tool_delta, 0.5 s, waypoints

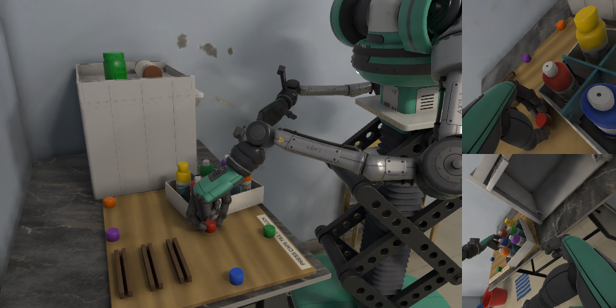R 141 312 1055, 12 20 -97, -93 37 -4, 96, tips 15 -12 123, 21 106 124, 4 106 125, -13 107 122, -28 104 102. L -41 417 656, 0 100 -1, 97 0 24, 19, tips 15 -29 124, 23 -64 125, 6 -64 125, -9 -40 61, -21 -40 55. Base. Camera 1146, 0 37 93, 100 -1 0

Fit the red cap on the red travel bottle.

R500500500500500500500t500500500 L500500466500501500485t500491498i499504499m500506498r500499497l500499497 B500500500
